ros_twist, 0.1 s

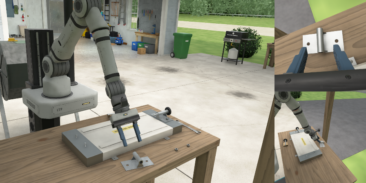R 641 43 81, 61 -6 -79, -30 -94 -16, 51. Base. Camera 1263 -531 563, -69 65 -31, 67 74 6

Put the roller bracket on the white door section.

twist: {linear: {x: 0.007, y: -0.002, z: -0.012}, angular: {x: 0.00, y: 0.00, z: -0.04}}
gripper: {position: 0.051}
cmd_vel: {linear: {x: 0.000, y: 0.000}, angular: {z: 0.00}}
